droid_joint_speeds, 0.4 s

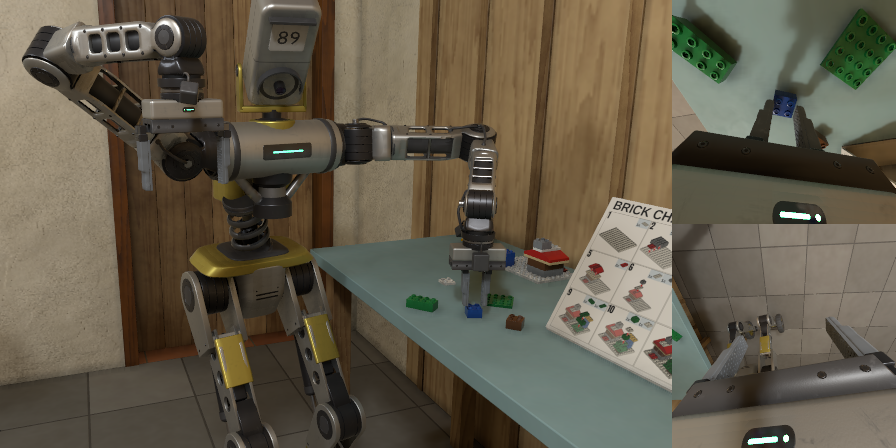R joints -13 129 31 103 -51 92 -151, 369 -321 344, 0 0 -100, 0 -100 0, 110. L joints 93 63 -113 110 -96 70 13, 400 294 36, 0 0 -100, 56 83 0, 29. Torso joints 350. Base. Camera 1286 -647 497, -81 53 -23, 55 84 1

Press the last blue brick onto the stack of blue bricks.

[0.00, 0.00, 0.00, 0.00, 0.00, 0.00, 0.00, 0.00, -0.03, -0.01, -0.01, -0.02, -0.02, -0.03, 0.00, 0.74, 0.000, 0.000, 0.000, 0.000]
